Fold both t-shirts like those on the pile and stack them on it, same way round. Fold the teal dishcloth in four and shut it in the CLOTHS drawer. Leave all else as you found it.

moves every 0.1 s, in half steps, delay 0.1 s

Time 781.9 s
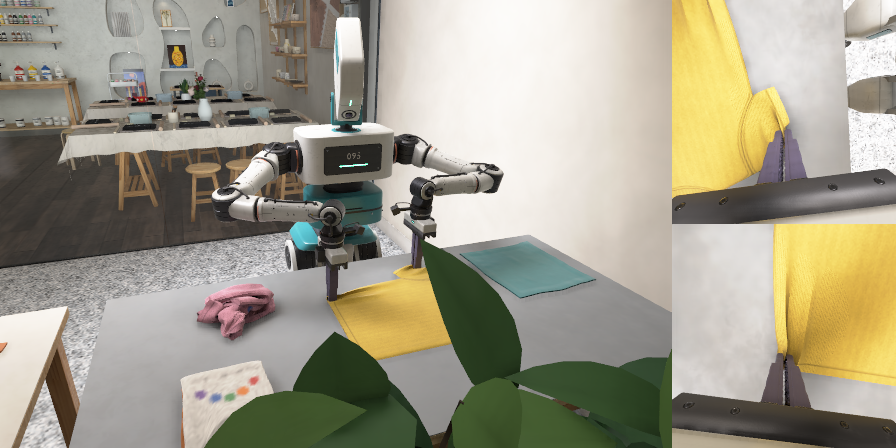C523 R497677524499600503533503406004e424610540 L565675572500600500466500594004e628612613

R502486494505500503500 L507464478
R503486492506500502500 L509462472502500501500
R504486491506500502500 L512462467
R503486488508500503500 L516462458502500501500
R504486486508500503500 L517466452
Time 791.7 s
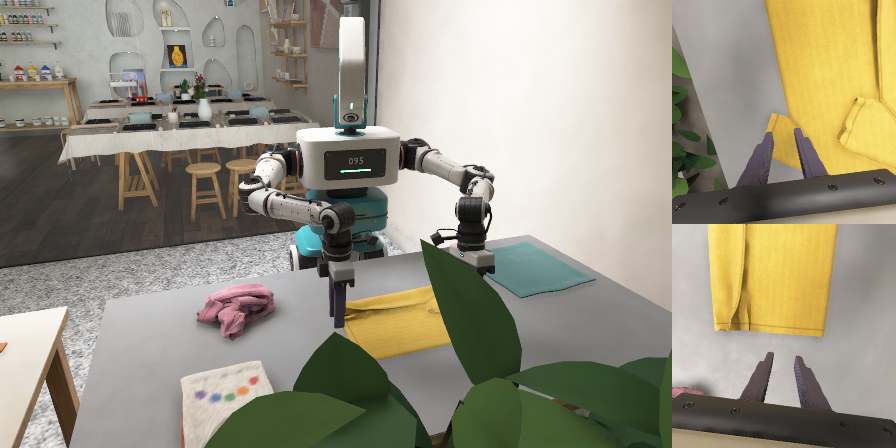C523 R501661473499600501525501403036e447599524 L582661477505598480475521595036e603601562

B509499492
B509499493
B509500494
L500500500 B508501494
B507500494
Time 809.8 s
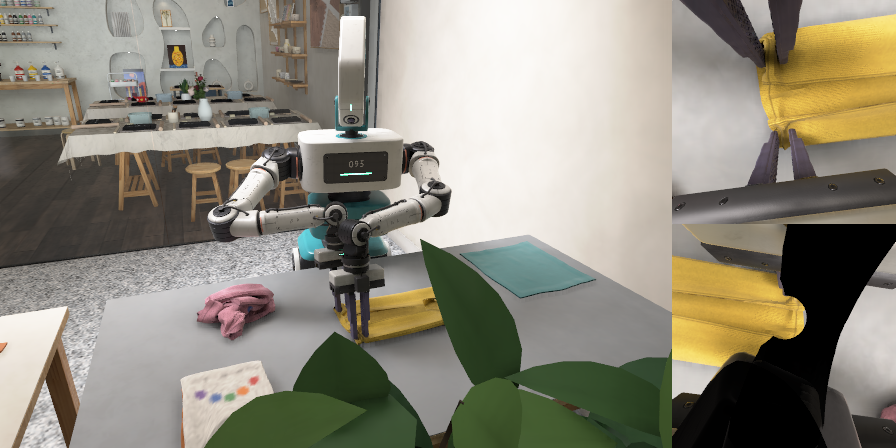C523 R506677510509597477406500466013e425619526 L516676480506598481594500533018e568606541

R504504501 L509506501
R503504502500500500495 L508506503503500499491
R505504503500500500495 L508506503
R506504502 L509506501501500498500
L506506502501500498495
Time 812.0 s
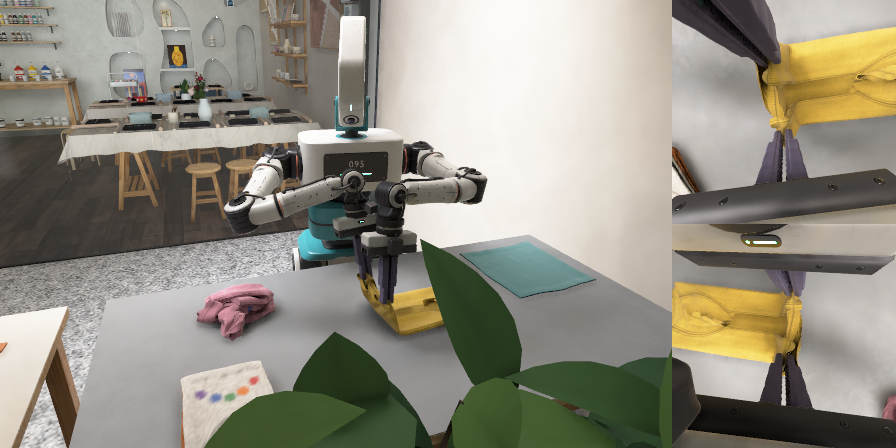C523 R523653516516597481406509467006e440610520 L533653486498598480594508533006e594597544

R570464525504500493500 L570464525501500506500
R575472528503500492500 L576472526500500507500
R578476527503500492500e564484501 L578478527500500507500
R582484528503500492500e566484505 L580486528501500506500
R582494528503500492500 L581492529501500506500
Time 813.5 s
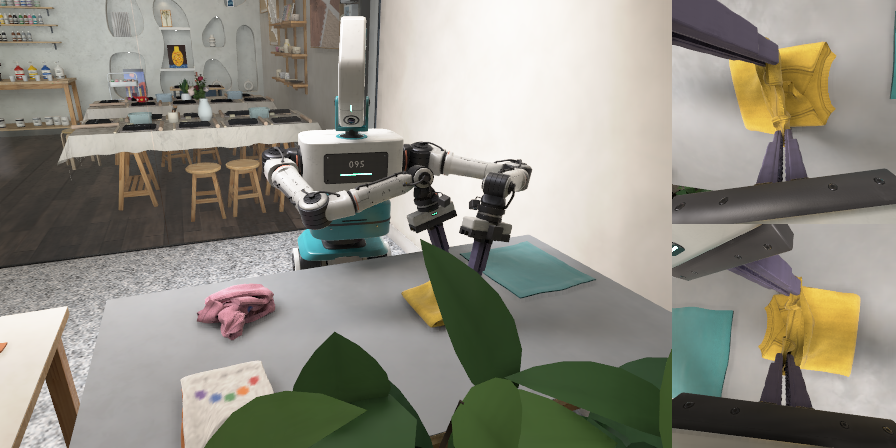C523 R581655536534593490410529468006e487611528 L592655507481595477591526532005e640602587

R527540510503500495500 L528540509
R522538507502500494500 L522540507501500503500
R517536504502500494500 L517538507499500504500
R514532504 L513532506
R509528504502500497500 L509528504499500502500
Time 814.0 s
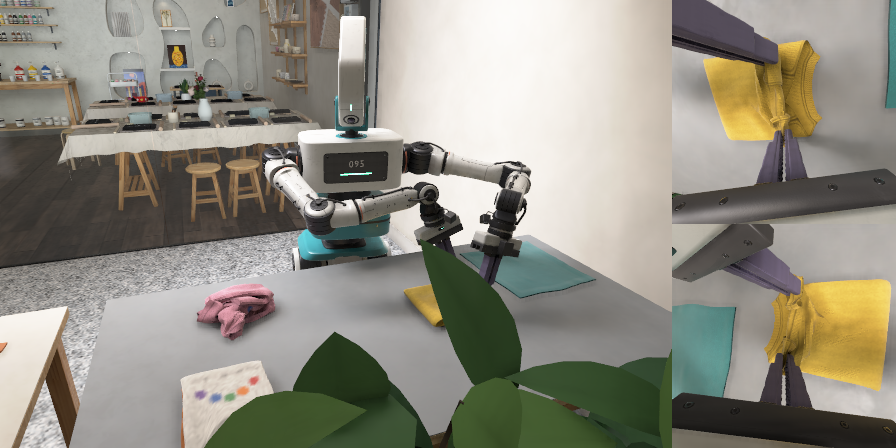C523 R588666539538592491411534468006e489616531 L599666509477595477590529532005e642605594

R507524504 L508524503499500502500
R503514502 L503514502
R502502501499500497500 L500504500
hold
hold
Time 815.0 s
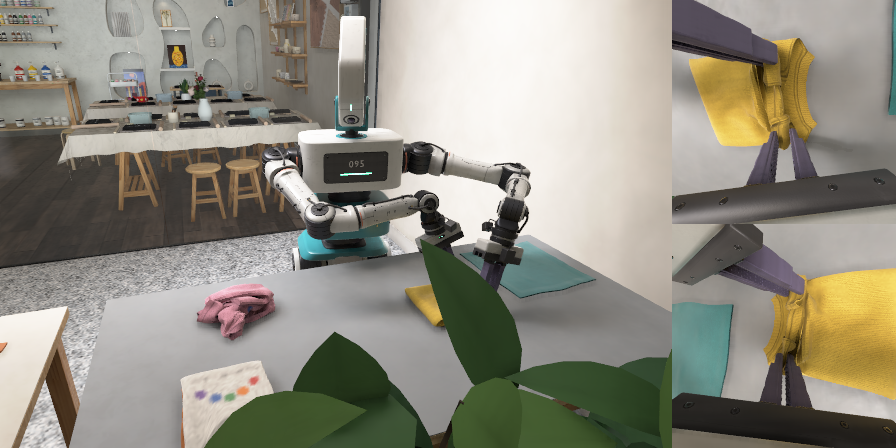C523 R590671540540591492412536469020e489619532 L600671510476594476590531532020e643607596

hold
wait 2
R502500501 L502500501
R509500504501500496500 L511500502501500498500
R518500505502500494500 L520500506502500497500
R522500507503500492500e504496501 L523500508502500497500
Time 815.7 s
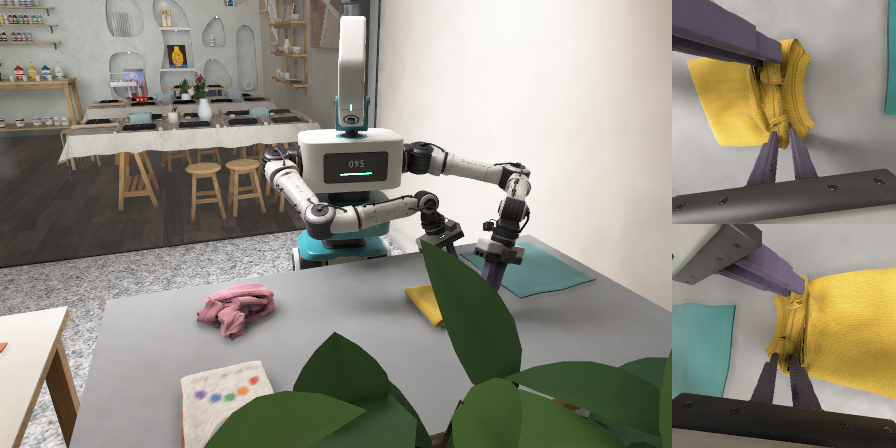C523 R592671540542590493413538469020e490620533 L602671510477595477590529532020e643607597

R523498508504500491503e503496499 L523500508502500494503
R522498507504500491500e500500500 L523500508502500494500
R521498509504500491500e498510503 L521500509502500494500
R517498507503500488500e494514501 L517498507502500494500
R514496504503500488504 L512496503503500492504
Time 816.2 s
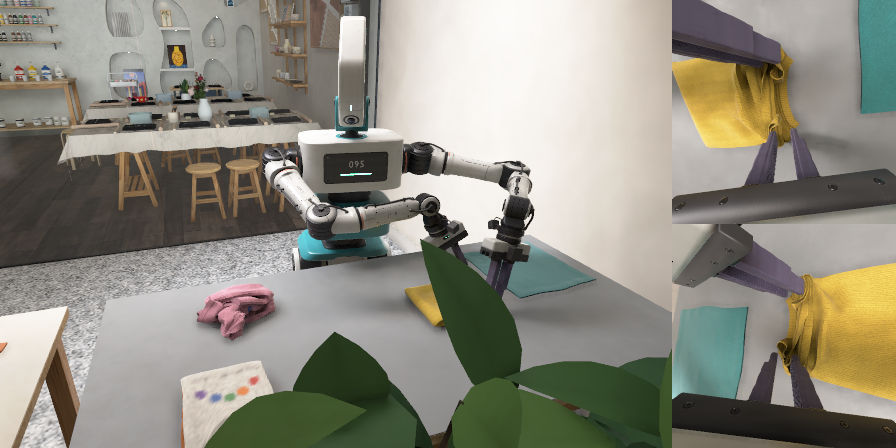C523 R597671542549587496416546470023e490620533 L608671512482596478591524532023e644606598

R506492502504500491500 L508492503504500491500
R503482499503500492504 L503482502505500489504
R500464500 L502464501506500487500
R498450499502500497504 L500448500505500484504
R496454499 L497452498505500484500
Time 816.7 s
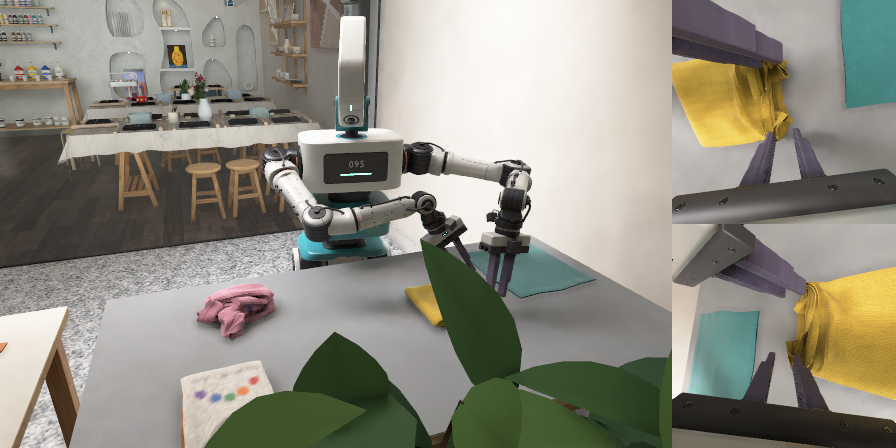C523 R598663543556583498420553472035e487620531 L610663513494598483594512533035e643603594

R492466497501500498500 L495464497505500484500
R489482495499500502500 L491482496508500484500
R483496493498500503503 L483496496508500484503e483488457
R473502490497500505500 L475502491508500484500
R466504487497500505500 L467502488508500484500
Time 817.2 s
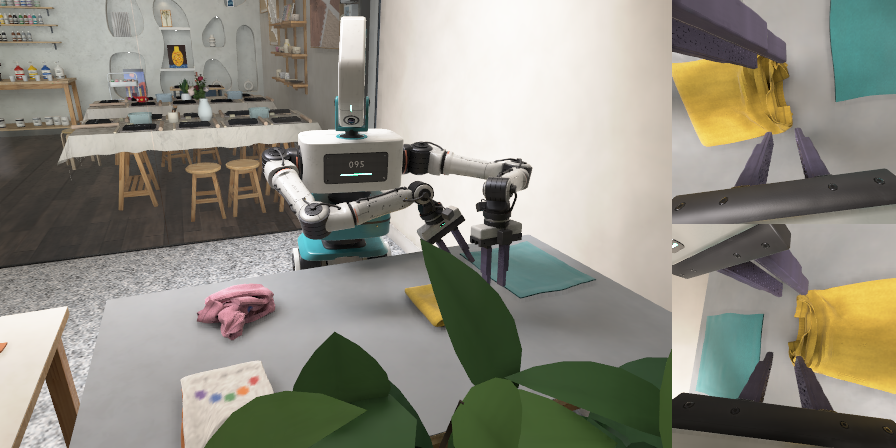C523 R595658541555583497420552472038e486618530 L607658512508599489594497534038e639601585

R458502487498500506500 L459502485508500484500
R452504483498500506503e463494483 L452502483507500486503
R447504479497500505500e457494481 L447504479505498484500
R444506480497500505500e454496482 L442504479507500486500
R439506479498500506500 L438506478507500486500e439488436
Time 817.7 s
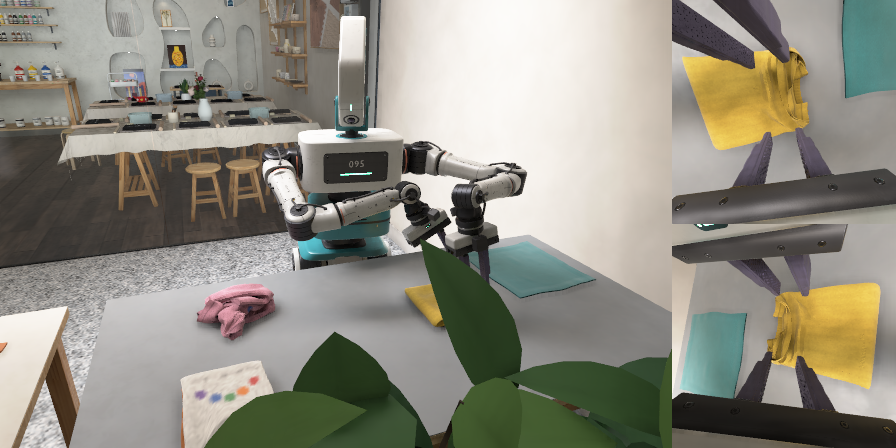C523 R582659537551586495417547470041e477617526 L594659507522597496592480533041e629600569

R438506478 L436506477507500486500e432476436
R438508478499500504500e468506494 L434508476506500487500e428472443
R438510478498500506503e448502492 L434508476505500489503e426476449
R438510478498500503500 L436508477505500489500e423476457
R439510479499500504504 L439510477504500491504e419486459
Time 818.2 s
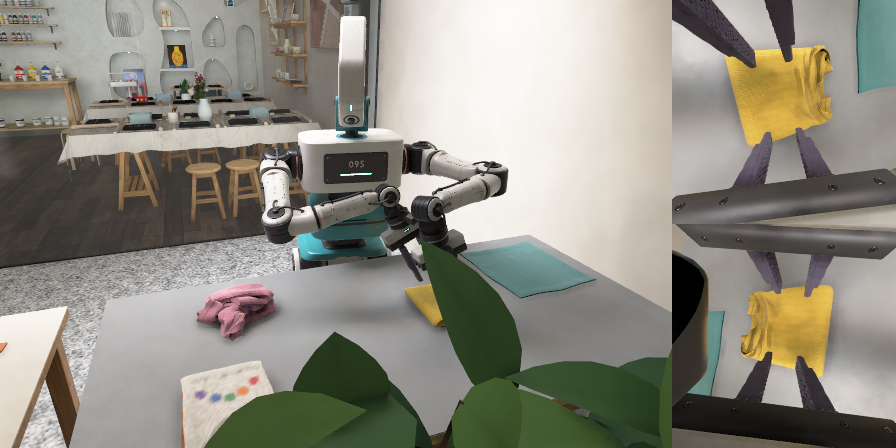C523 R563662530547588493415543469044e459619522 L574661500536593503588465532044e604593549

R444510480499500504500 L442510476504500491500e423496468
R452508483498500503500 L448510480503500492500
R471506490 L469506489
R491500496 L491502496
L500500500
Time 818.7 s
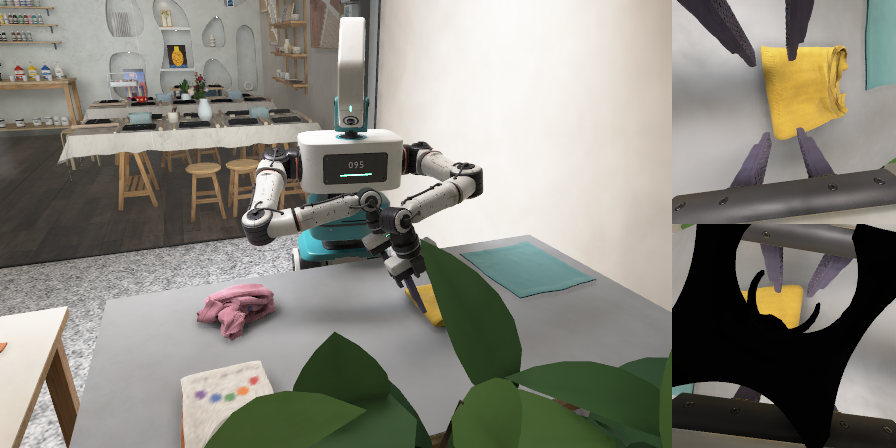C523 R552663526545589492414541469045e449619521 L563663496541591506586459531045e590594543

hold
R500502500 L500500500
R503504499 L502504501501500498500
R503508499503500499500 L502510501
R503516499504500498500 L503516502504500498500
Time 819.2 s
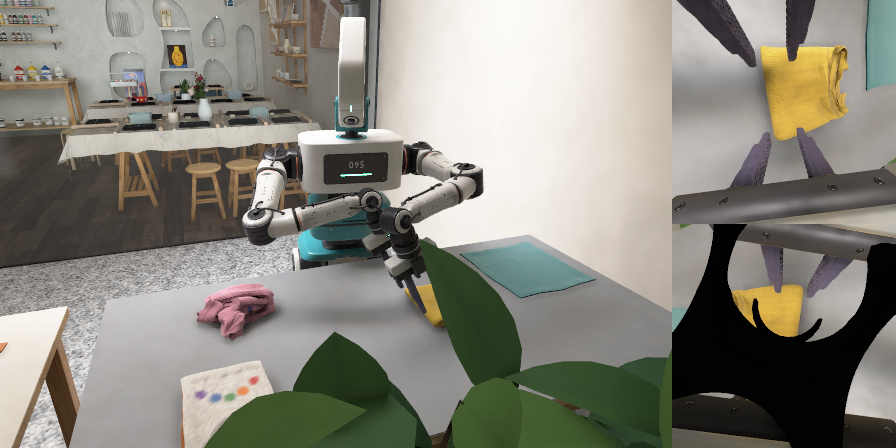C523 R553664526545589493414541469045e449620521 L563664496542591506586459531045e590594543

R506522499505500496500 L505522503505498496500
R507526500505498496500 L505528503505498496500
R506528502505498496500 L505528503505500496500
R506526502 L507526504502500497500
R506524502 L507524504
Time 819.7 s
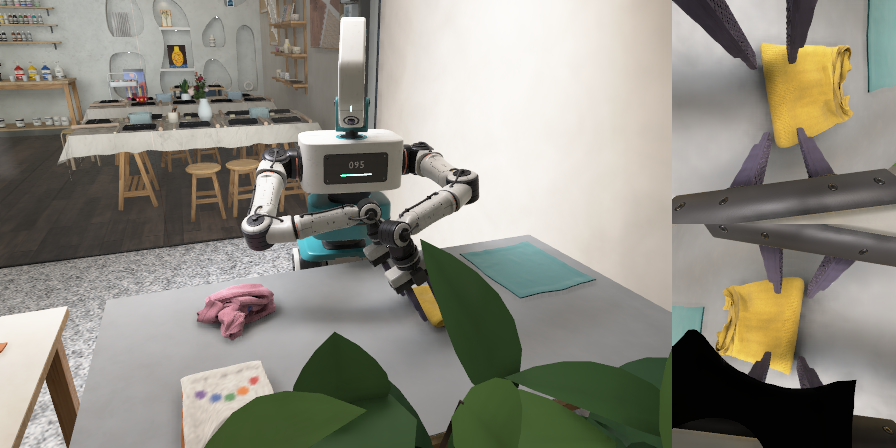C523 R554670526548588497416545470045e448624523 L565671497544589510584455529045e587598543

R506516502 L506518502
R503510502 L503512499
hold
R500502500 L500502500
hold
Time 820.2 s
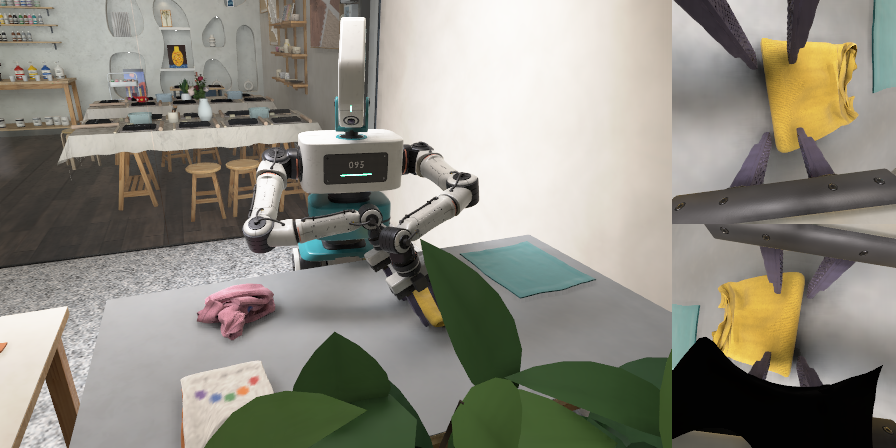C523 R555674527548588497416545470045e449626524 L566674497545589510584454530045e587600543

hold
R503502499500500500493 L503502502500500500494
R506502502500500500487 L506504502500500500487
R508504503 L508504503
R508504503500500500481 L511506502501500498481
R508506503 L508504503500500500500
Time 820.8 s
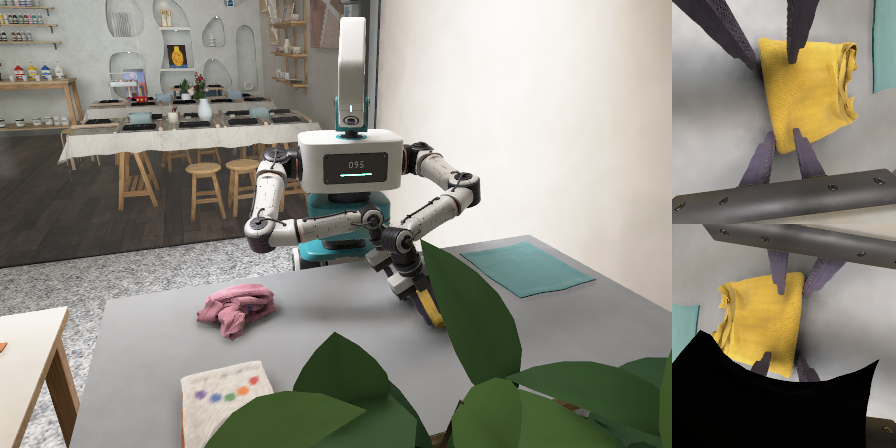C523 R557674527548588497416545470026e450626524 L567675498545589510584454530026e589600543

R508504503501500498493 L508504503500500500493
R508502503 L506502502
R508502503500500500493 L506504502500500500493
R506504502 L508504503
R506504502500500500495 L508504503500500500495
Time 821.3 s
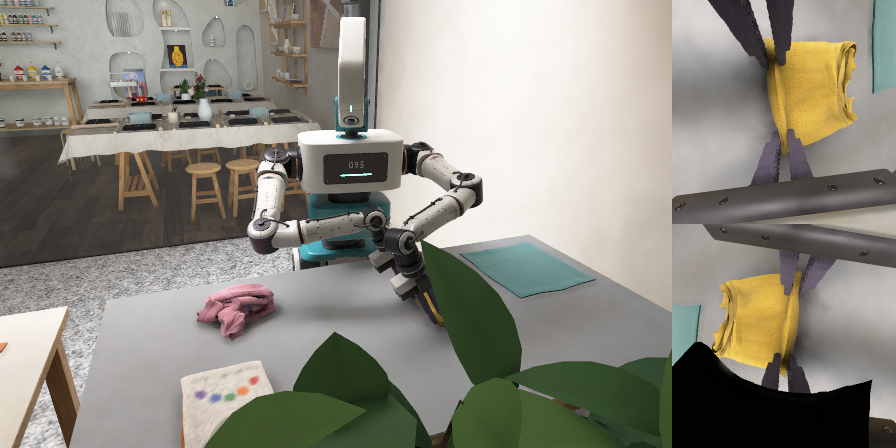C523 R558675528548588497416545470013e451627524 L569676498545589510584455530013e590600544

R505504503 L506504502
R503502502 L503504502
hold
hold
L502504501500500500495
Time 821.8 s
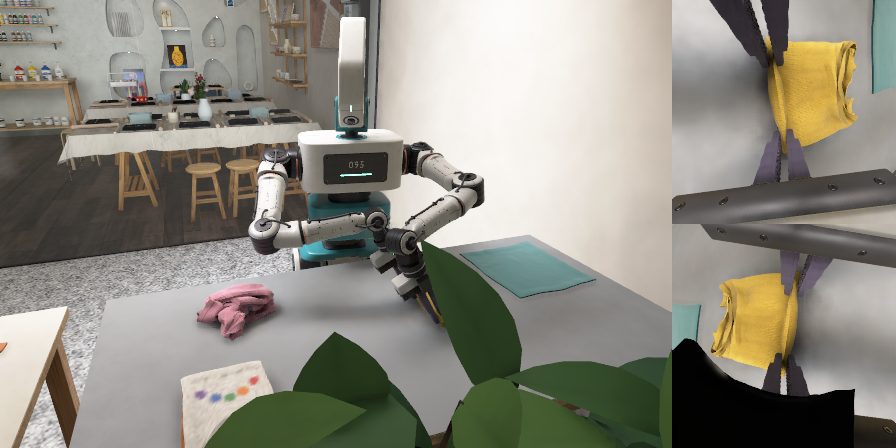C523 R559676528548587497416546471009e452627524 L570676499545589510584454530010e592601544

L502502501500500500495
hold
hold
L500504500
hold
hold
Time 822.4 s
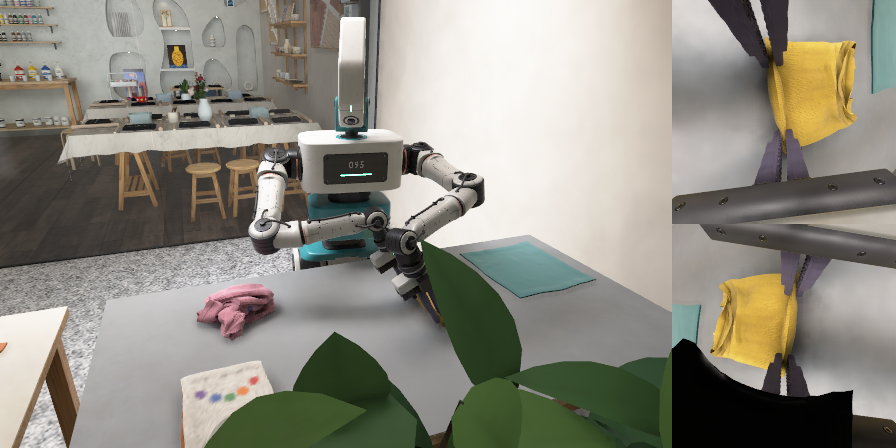C523 R559676528548587497416546471009e452627524 L570676499545589510584454530008e592601544

hold
hold
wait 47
R506490502499498502500 L506490502501498503500
R509478504498498506500e522476493 L509478504500496507500
R509472504498498506500e524470492 L512470503500496507500
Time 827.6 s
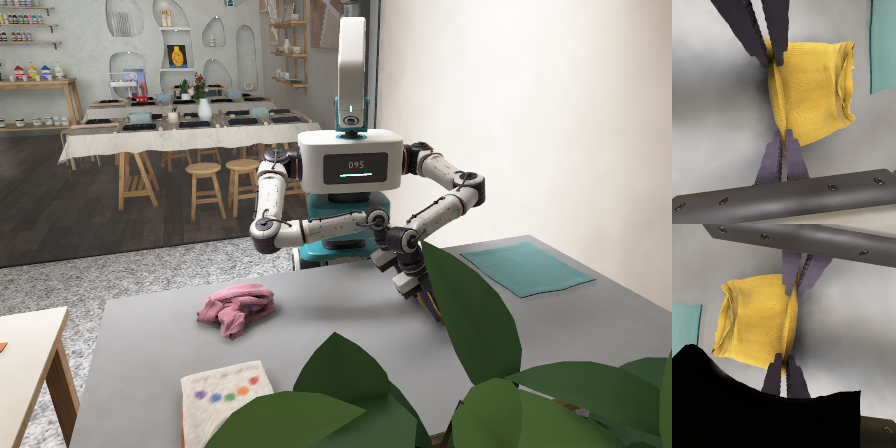C523 R560673528547588497415544470009e455625523 L571673499543590510584456531008e594599545

R508470503498496506500 L512468503500496507500
R504466501497496508500 L509466504499496509500
R504464501497496508500 L509466504497494508500
R503464502497494508500 L511464502497494508500
R503462499497492508500 L509462501499492509500
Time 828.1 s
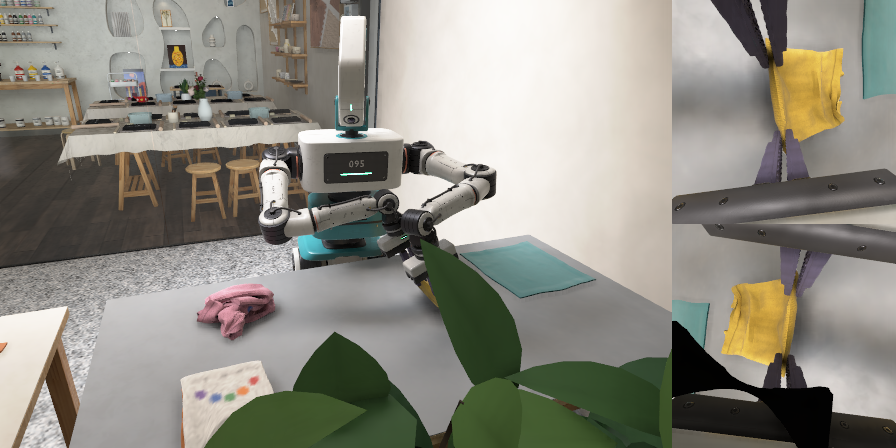C523 R562664529541591497414537465009e461617522 L574664500535593510586463535008e601594547

R501462498496492509500 L508460503499492509500
R498462499498492511500 L506460502498492511500e520466513
R498458499497490512500 L506460502498490511500e519456515
R497456498495488511500 L506458502498488511500
R496458495495488511500 L506458502497488512500
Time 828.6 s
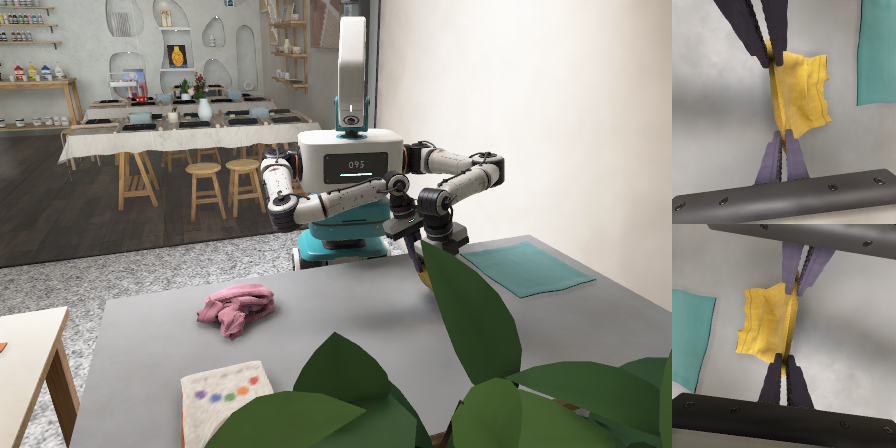C523 R561652528532595497414527456008e468607521 L576652500525596511586473544008e607586551

R494458494494488513500 L506458502496486514500
R490456493494486513500 L506456499496484514500
R485456490494484513500 L501456498496484514500
R479456484491480513500 L497456498493480514500
R473454482490478515500 L493454496492478516500
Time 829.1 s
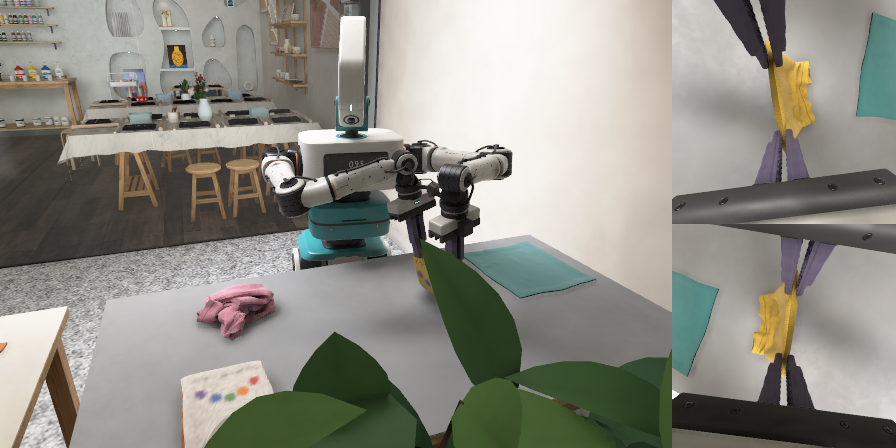C523 R558640525520598494420513442008e473597521 L576640500510599509580487558008e613583555

R468454479490476515500 L489452495492476516500
R464454474488474514500e492442502 L486454493492474516500e511480512
R462454470487474516500e483432503 L482456491490472515500
R462456470487472516500e480436506 L481454492488472514500
R460458469486472515500e474440507 L480456494486472515500
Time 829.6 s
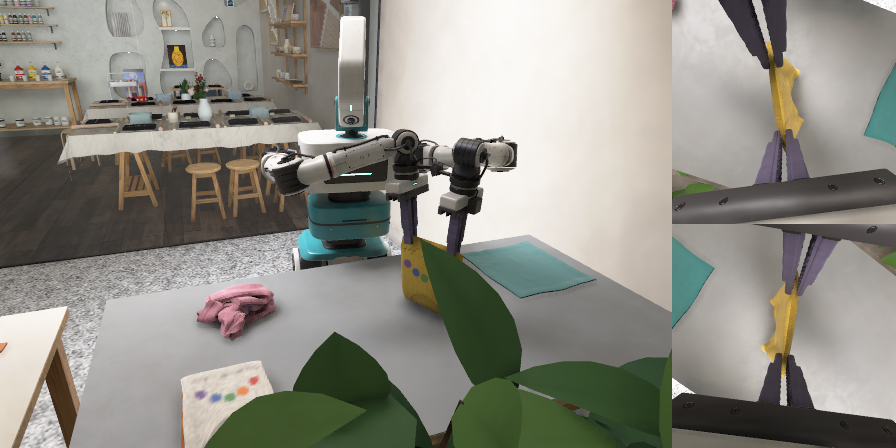C523 R548627518509599487436495423008e470581522 L572627498494600500564504577008e617578559

R460458469484472513500e470440509 L478460493486472515500
R463460469485472512500e472446510 L480460494484472513500
R466462468485474512500e477460509 L480462494484474513500
R468464469482476512500 L481466492483476511500
R469466470482478510500 L481468492483476511500
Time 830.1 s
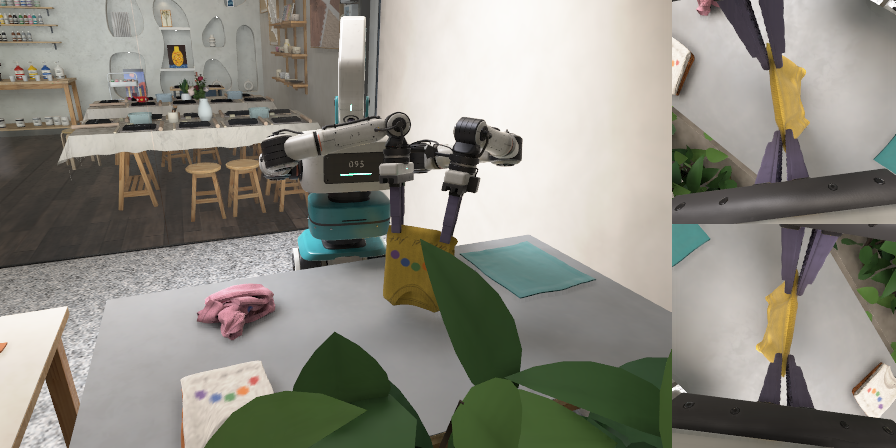C523 R539617510503597475458478412008e464570524 L567617497484597483543522588007e621576564

R469468470480478508500e468470508 L480468494482478510500e513502513
R471470471480478508500e465462513 L480468494482478510500
R474472471481478507500e465470510 L481472492482478510500
R475472469482478505500 L481472492481480507500
R475474469481480504500 L480474494482480505500
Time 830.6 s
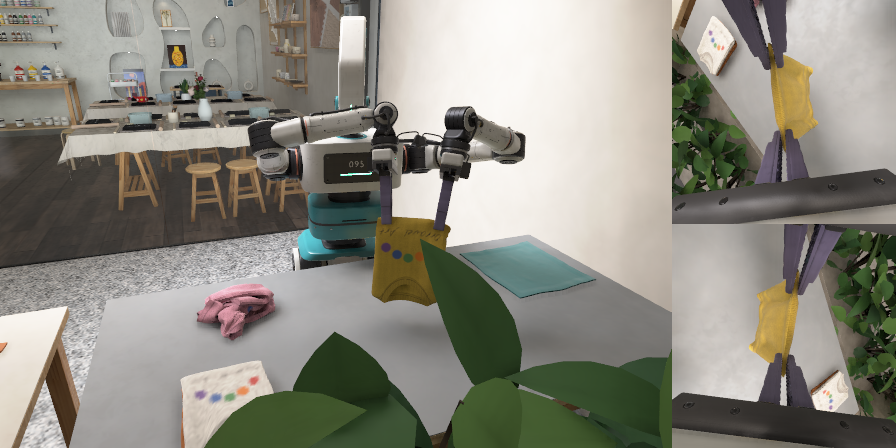C523 R531609502504591458479459411008e456562526 L561609495482591463521541589007e624575568

R475474472481480504500 L478474493482480505500
R477476473481482504500 L479476491481482504500
R477478473482482502500 L481478492482482502500
R477480473483482501500 L480480494482482502500
R480480472483484501500 L478482493482484502500
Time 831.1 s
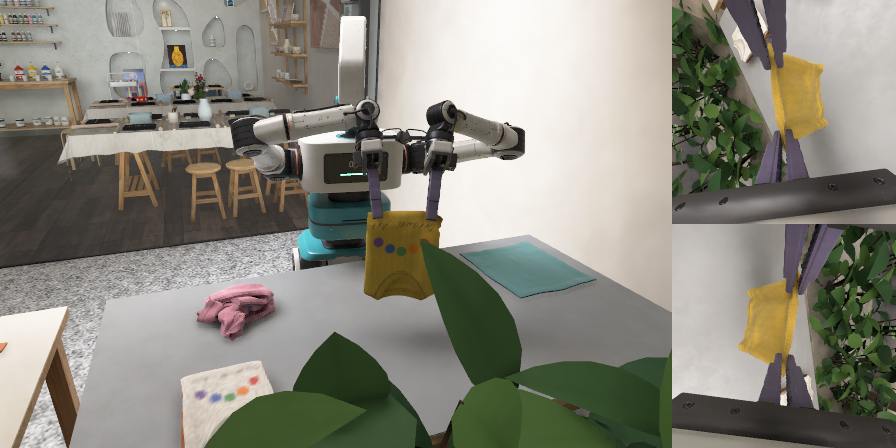C523 R524602493512581442499442418008e442561527 L555601493488581442501558581007e624571569

R482482473483484501500 L481484492483484501500
R482484476483484501500 L483484493483486501500
R481486478484486499500 L483484493484486499500
R484488477485486497500e461522501 L483486493486486500500
R485490478487488498500 L483490493487488498500
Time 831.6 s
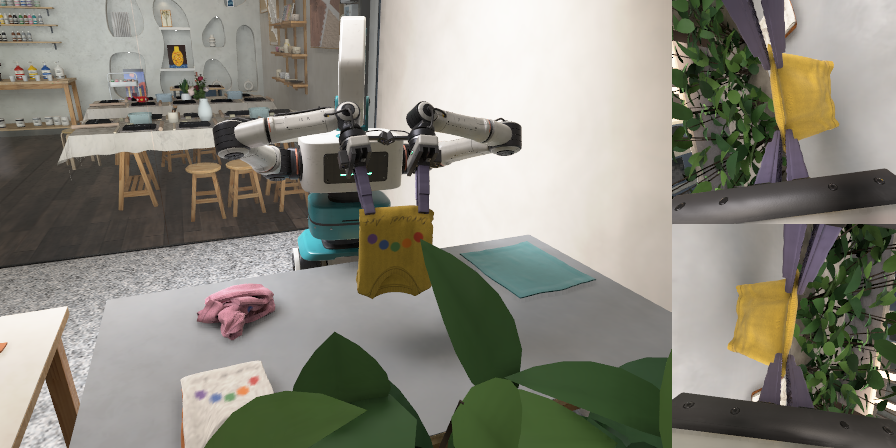C523 R519597487520572433509431428008e433563528 L550597491496572430491569572007e620569567

R486492481487490498500 L486490493488490497500
R492492490 L492492497491492499500
R498498496498498499500
hold
L501500498
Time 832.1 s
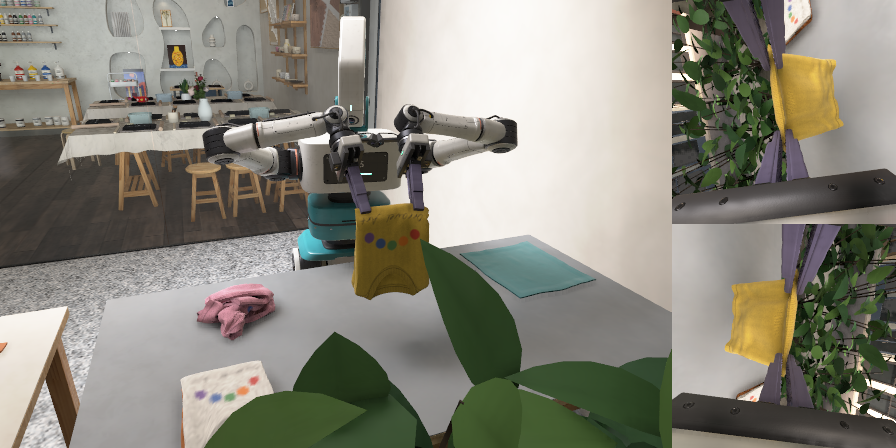C523 R517596484526566430512426434008e426566528 L548596490502566425487575565007e616566564

hold
hold
hold
hold
hold
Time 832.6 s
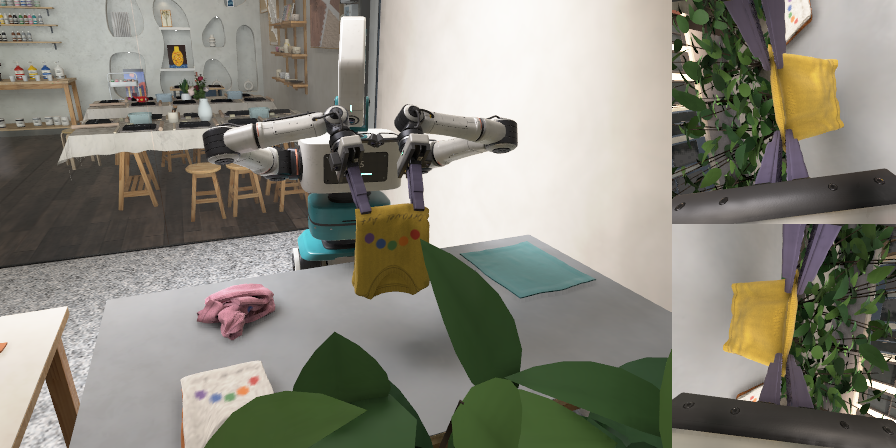C523 R517596484526566430512426434008e426566528 L548596490502566425487574566007e616566564

hold
hold
hold
hold
hold
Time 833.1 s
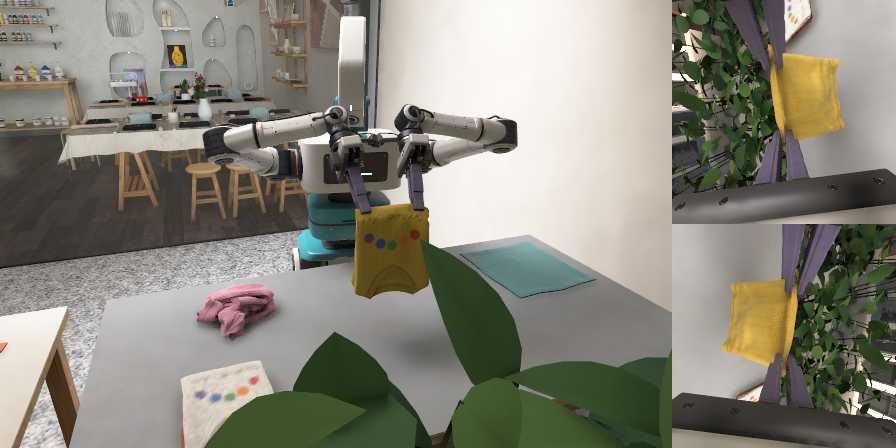C523 R517596484526567430512426434008e426566528 L548596490502566425487574566007e616566564

hold
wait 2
B498500499
B489500495
B474500489
R498496506 B459501483
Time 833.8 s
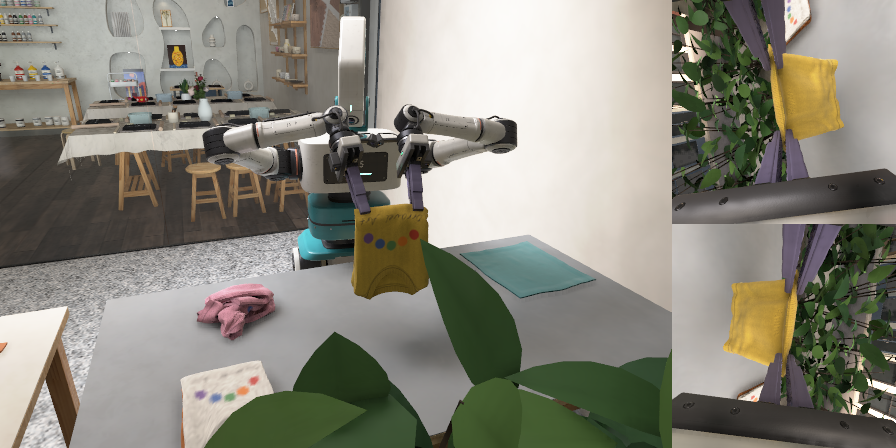C523 R515596486525567430511426434008e424566535 L546596492501567425488574566007e614566568

B450501479
R498498503 B447501477
R498500499 B451501478
B460501482
B473500488
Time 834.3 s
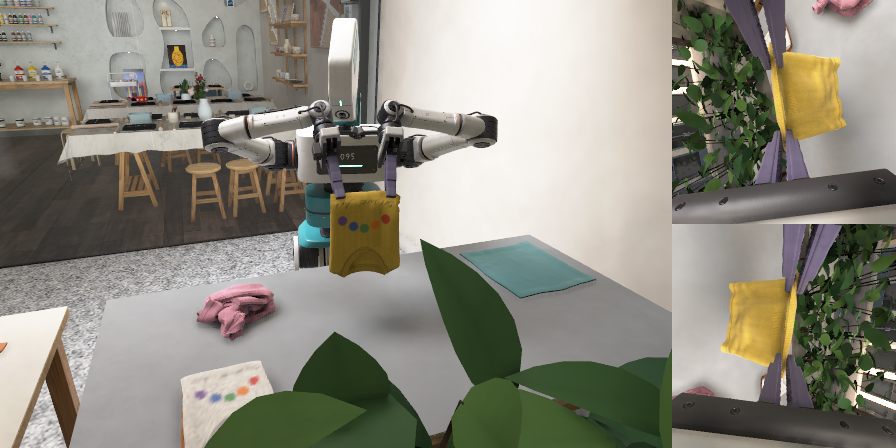C523 R500596514519566428506426433008e413566569 L531595517495566425493575566007e606566586

B488500495
B499500496
B502500490
B501500482
B500500474
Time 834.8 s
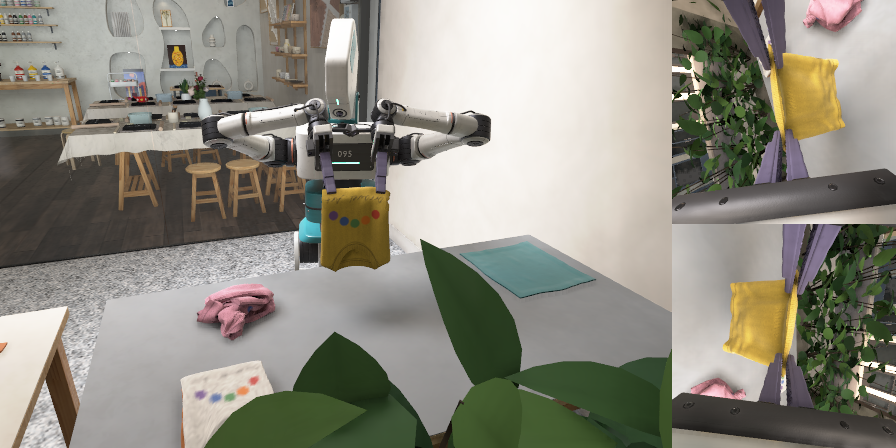C523 R496596518517567427504426433008e411566574 L527596520493566426495574567007e604566586

B500500467
L498500499 B500500460
R497500501 B499500453
B499500447
L499500502 B500500441
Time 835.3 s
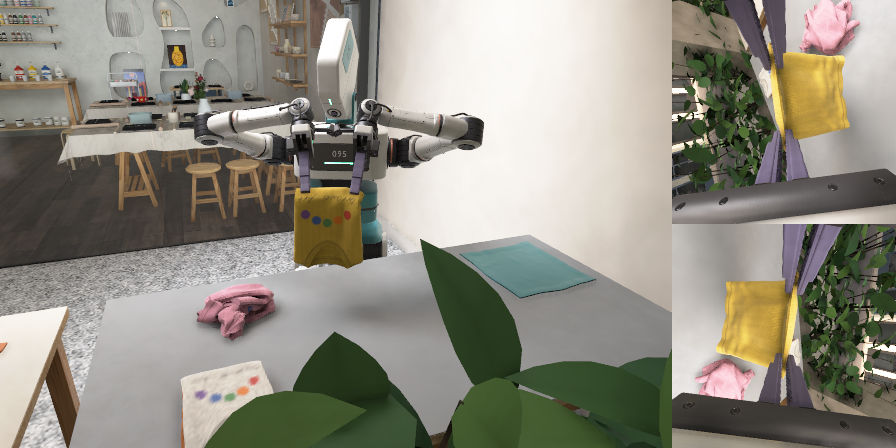C523 R474596521505567426493426433008e398566592 L506596518481566428506574567007e590566569

B500500436
L498500499500502500500 B500500432
B500500428
B500500425
B500500422
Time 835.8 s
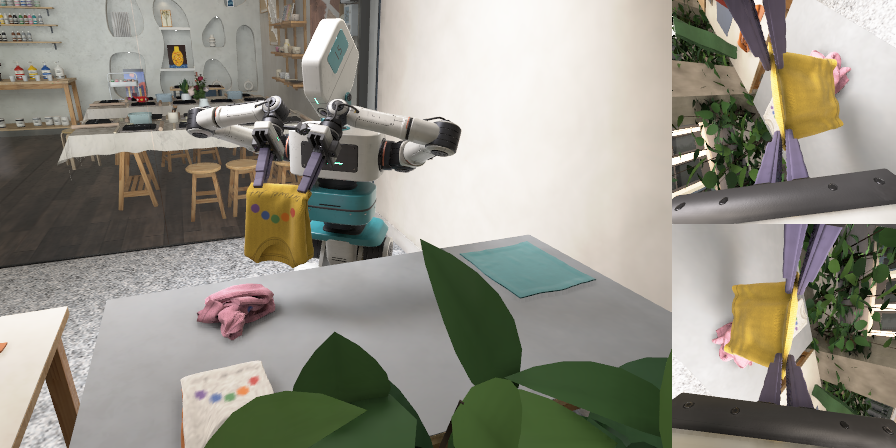C523 R441596534486566427476426437008e385566622 L470596522462566435523574563007e564566549

R499500502 B500500421
B500500420
B500500419
B500500420
B500500421
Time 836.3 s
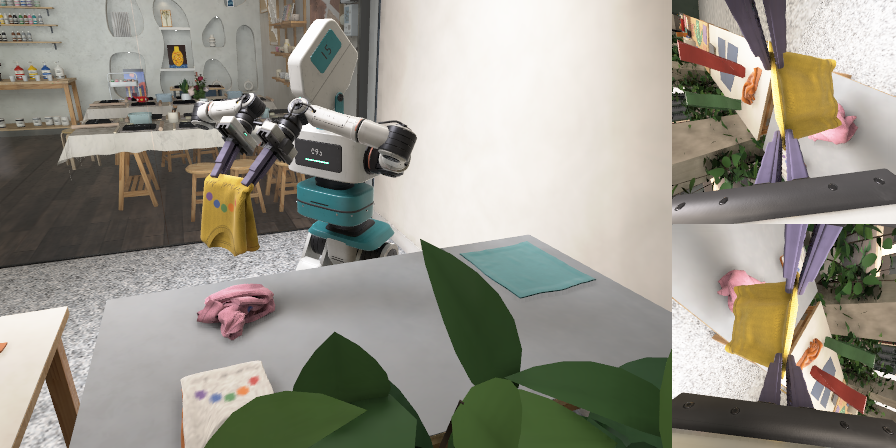C523 R410596556466566434460426446008e381566653 L435596537446566448540574554007e536566537

B500500423
B500500426
B500500430
B500500434
B500500439
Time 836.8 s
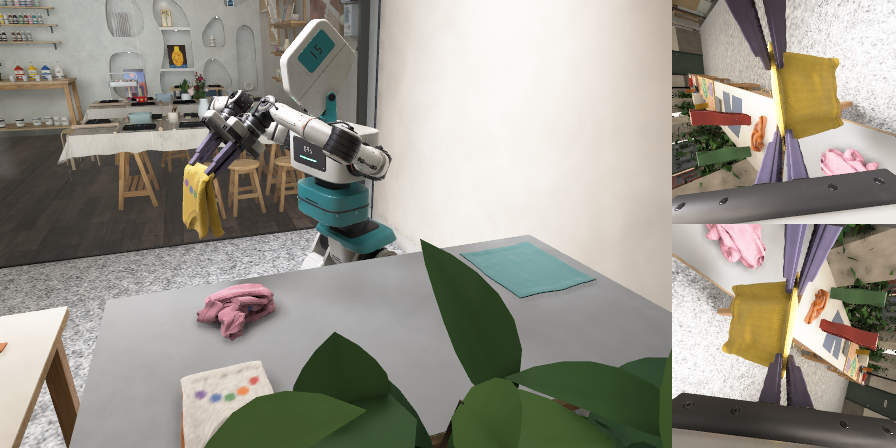C523 R385596587448566446446426461008e386567688 L403596562433566466554574540007e500566532

B500500444
B500500450
B500500456
R501500498 L501500498 B500500463
B500500471
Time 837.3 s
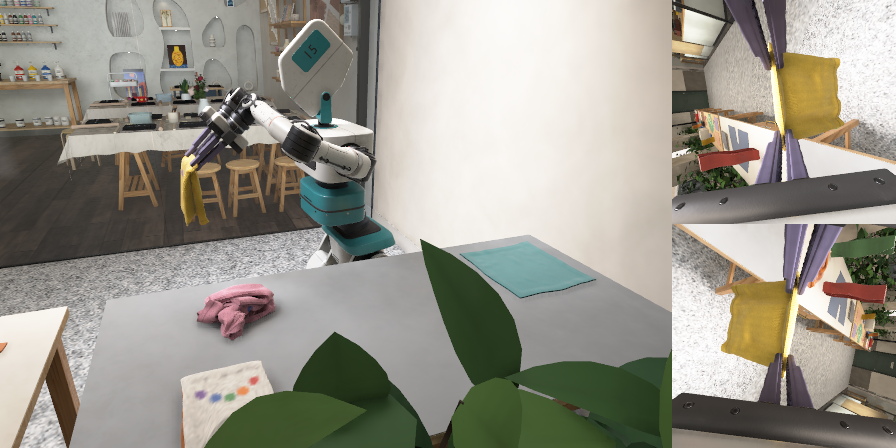C523 R374596613438566458439426473008e395567712 L386596585428566481561574528007e475566536

L501500498 B500500478
B500500485
R499500497 L501500498 B500500493
B504500499
B513500501
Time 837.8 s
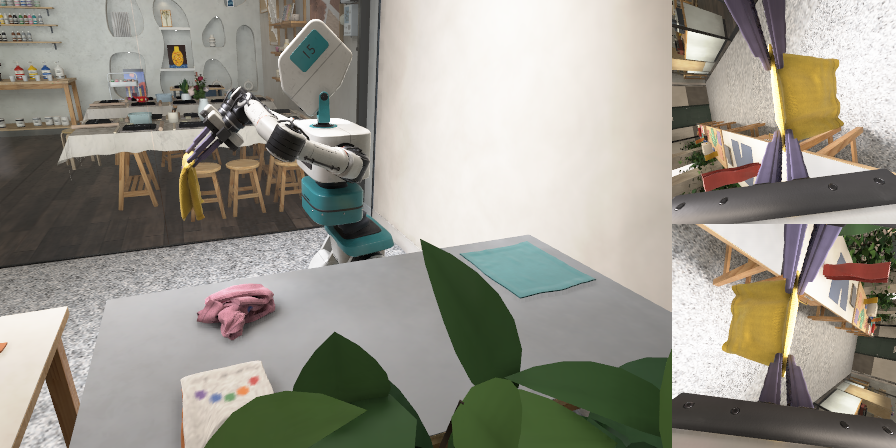C523 R371596623435566463437426477008e400566720 L382596594426566487563574523007e466566538

B524500500
B535500500
L498502499 B545500500
B553500500
B558500500
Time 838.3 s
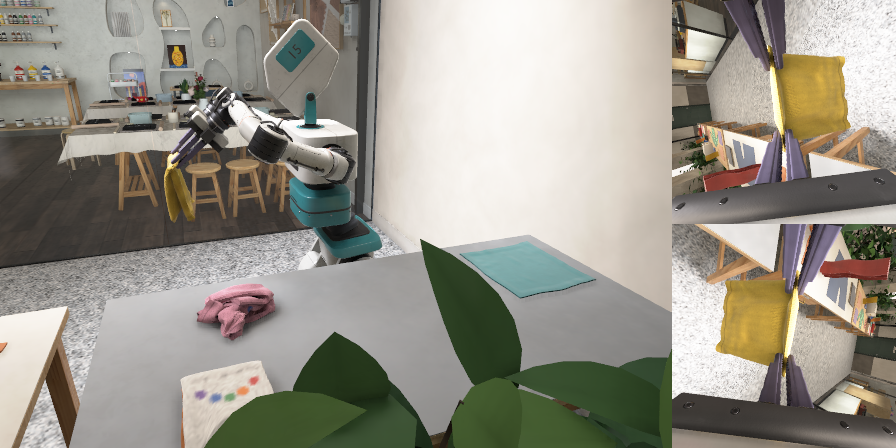C523 R357596617435566463437426477008e386566714 L368596588426566486563575523007e452567532

B562500500
B564500500
B563500501
B560500501
R502498501 B556500500
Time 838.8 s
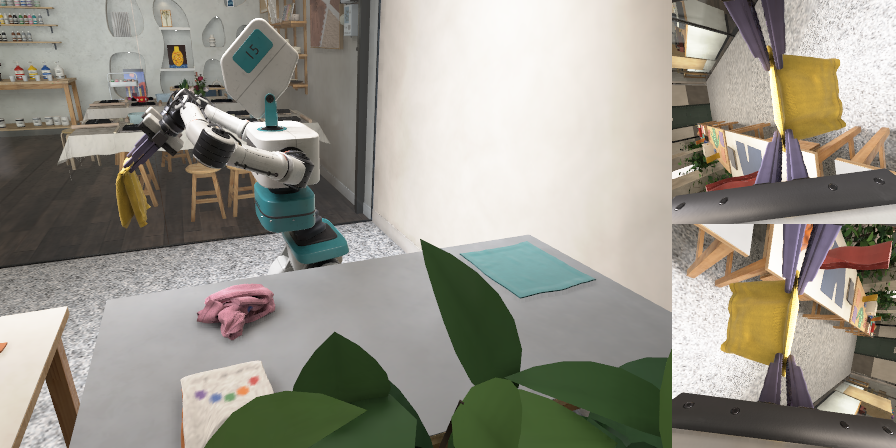C523 R324596605435567463437426477008e353566702 L335596576426566486563574523007e420567520

B550500500
B543500500
B533500500
B522500500
B511500500
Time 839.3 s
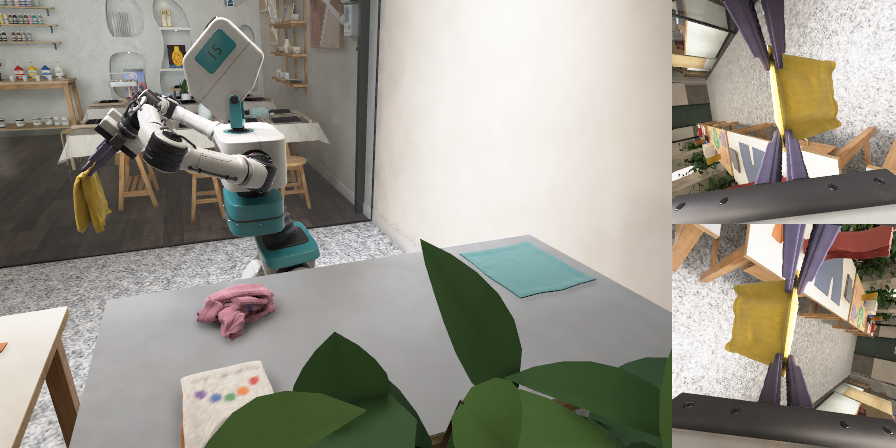C523 R299596596435567463437426477008e329566693 L310596567427567486563574523007e395567511

B503500502
B500500508
B502500515
B505500521
B507500528
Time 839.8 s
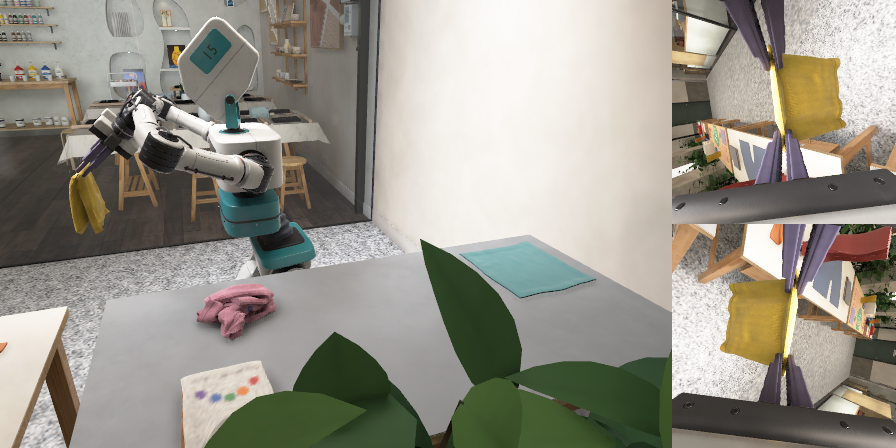C523 R298596591436566461438426475008e322566687 L310596562427566484562574525007e397566509

R499500497 L499500497 B509500535
L502500497500498500500 B510501542
B510501548
B511500553
B513500558
